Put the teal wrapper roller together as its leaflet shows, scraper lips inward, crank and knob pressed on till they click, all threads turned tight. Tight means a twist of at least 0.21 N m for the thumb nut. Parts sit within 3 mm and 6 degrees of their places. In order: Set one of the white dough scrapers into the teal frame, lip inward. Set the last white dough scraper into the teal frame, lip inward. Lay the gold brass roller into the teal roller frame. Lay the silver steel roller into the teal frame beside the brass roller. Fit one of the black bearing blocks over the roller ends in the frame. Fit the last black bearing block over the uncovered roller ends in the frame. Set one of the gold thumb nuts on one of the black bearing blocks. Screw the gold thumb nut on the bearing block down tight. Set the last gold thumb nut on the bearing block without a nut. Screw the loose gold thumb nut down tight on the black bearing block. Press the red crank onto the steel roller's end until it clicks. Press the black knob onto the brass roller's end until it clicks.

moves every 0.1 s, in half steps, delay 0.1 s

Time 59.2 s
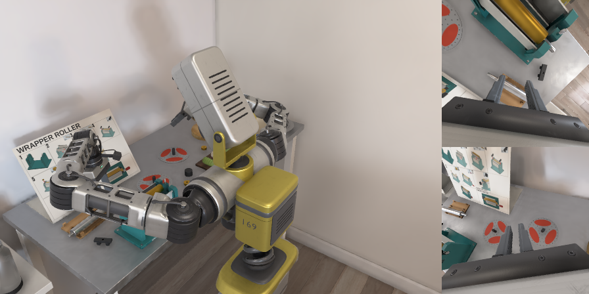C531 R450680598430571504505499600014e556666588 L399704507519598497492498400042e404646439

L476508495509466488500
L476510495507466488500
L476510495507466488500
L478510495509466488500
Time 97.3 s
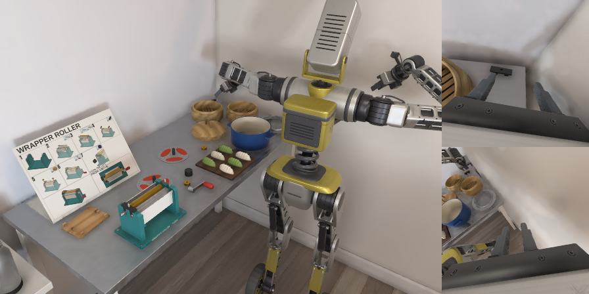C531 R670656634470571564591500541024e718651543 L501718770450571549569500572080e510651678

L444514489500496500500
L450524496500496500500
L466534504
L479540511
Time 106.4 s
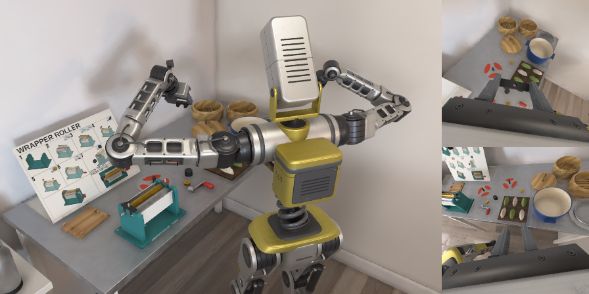C531 R560656594431571515522500598024e659651581 L460645570517571569597501475059e431642469

R500500500 B500500582
L500500498 B500500582
B500500580
L500500500 B499500579
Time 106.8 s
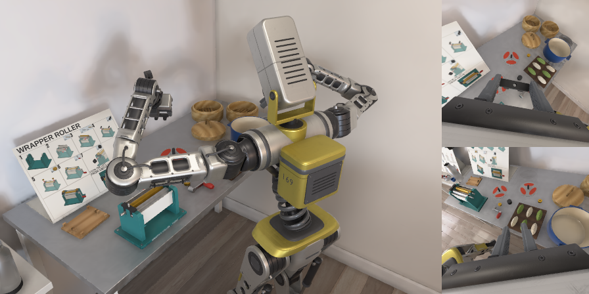C531 R535657591429571497497500600024e634651603 L445645543499571571600500501059e442642438

B499500576
B500500573
B501500569
B500500565
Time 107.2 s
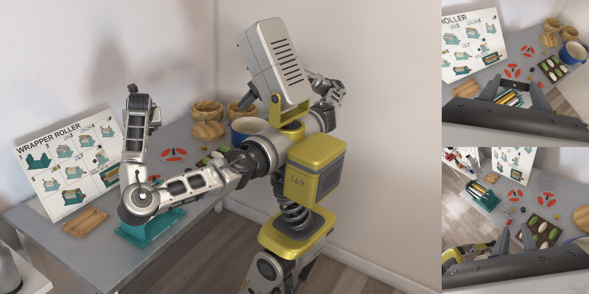C531 R514656583432571481474500596024e608651618 L437645515483571569597501523059e458642413

B500500560
B500500555
B500500549
L500500502 B500500542
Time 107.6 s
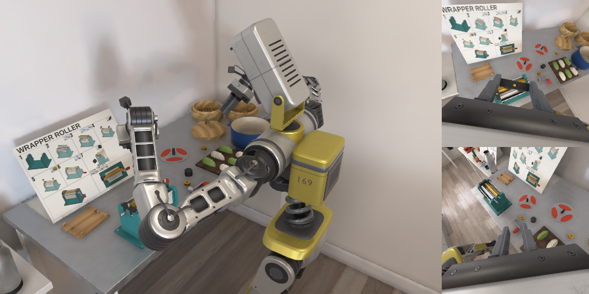C531 R499657573436571469457500590024e587651624 L436645492471571564591501541059e474642396

R502500500 B500500535
R502500502 L500500502 B500500528
B500500520
B500500513
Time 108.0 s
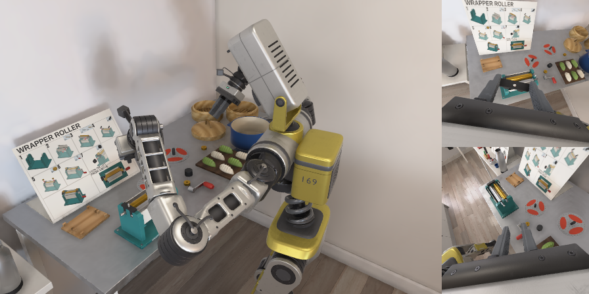C531 R492657567440571463448500585024e576651626 L437645480465571561587501550059e483642389

L500500502
hold
hold
hold
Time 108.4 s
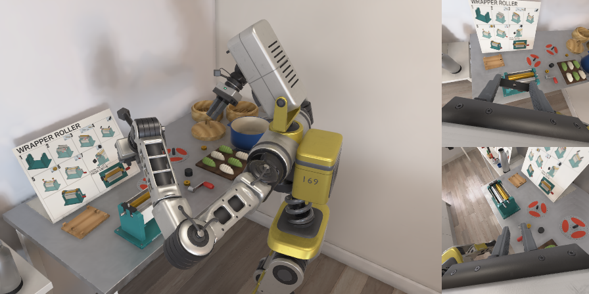C531 R491657566440571462447500585024e574651626 L437645479464571561586501551059e484642389

hold
L505514516502510500500
L510528537502520498500
L514540551502528498500
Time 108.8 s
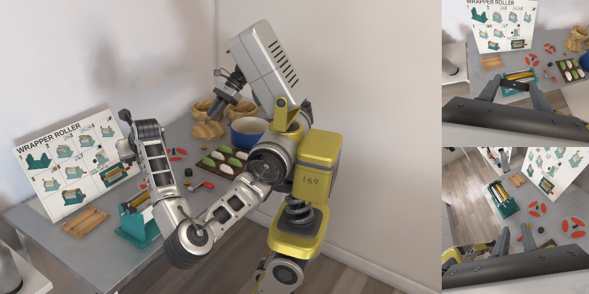C531 R491656566440571462447500585024e574651626 L438648482469571564590500544059e483642389

L515548559504532500500
L517552563504534500500
L519552563504534500500
L519552561502534500500
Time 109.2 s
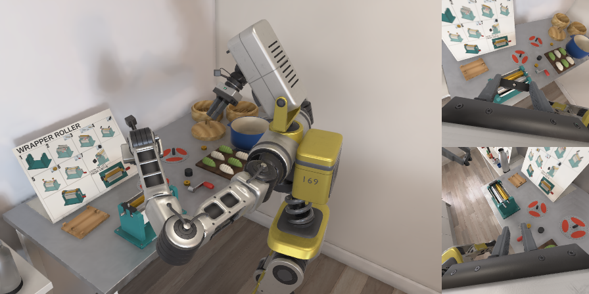C531 R491657566440571462447500585024e574651626 L442659496486569571598499520059e477642394

L519552559502536500500
L517550559502536500500
L517550555500534500500
L518550553500534502500e462508542
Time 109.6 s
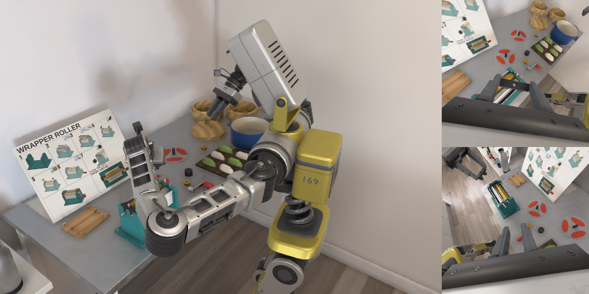C531 R491657566440571462447500585024e574651626 L446670509506568573600499493059e468645402

L516548549500534502500e462510548
L514544547500534502500e464512550
L512542543500534502500
L510542539498534502500
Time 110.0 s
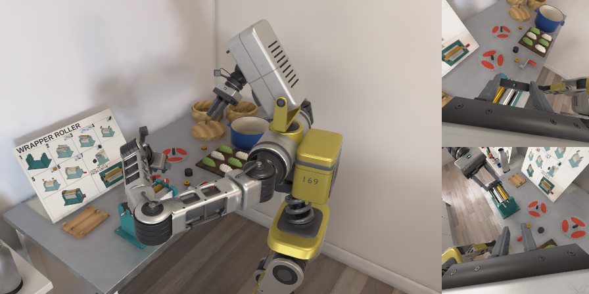C531 R491657566440571462447500585024e574651626 L449681519524569569595500467059e460647413

L510544535498534502500
L509544528498532502500
L505542522498528502500
L503536512498520502500
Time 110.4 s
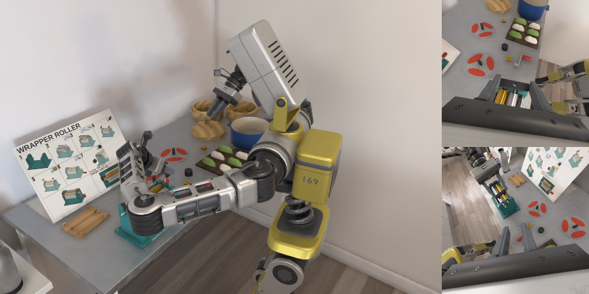C531 R491657566440571462447500585024e574651626 L451690526539570560584500445059e455652425

L502530506498512500500
L500518502498506500500
hold
hold
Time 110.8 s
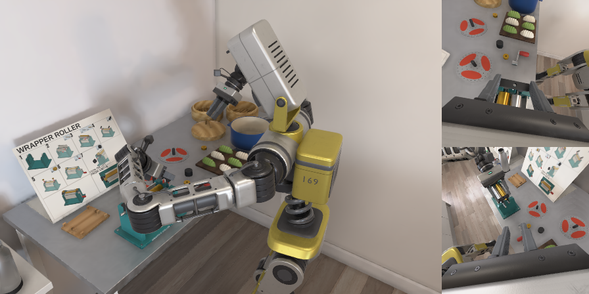C531 R491657566440571462447500585024e574651626 L452695526542571557580500440059e454654428

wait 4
L500502498
L498506496
L498508496
L498510498502500500500
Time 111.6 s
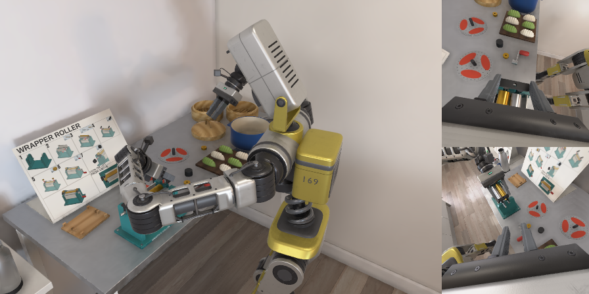C531 R491657566440571462447500585024e574651626 L451695526542571557580500440059e454654428

L498512500
L500510500500500500500
L500510500
L500512502
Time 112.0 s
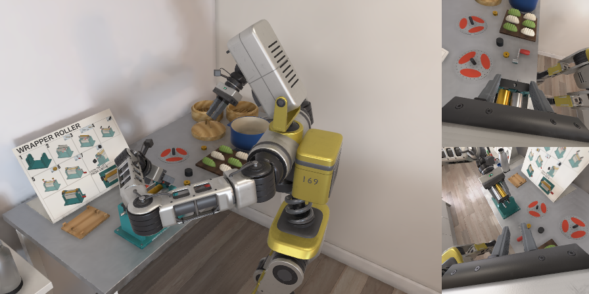C531 R491657566440571462447500585024e574651626 L451698526542571557580500440059e455656427

L500512502
L500510500
L500510498
L500510500
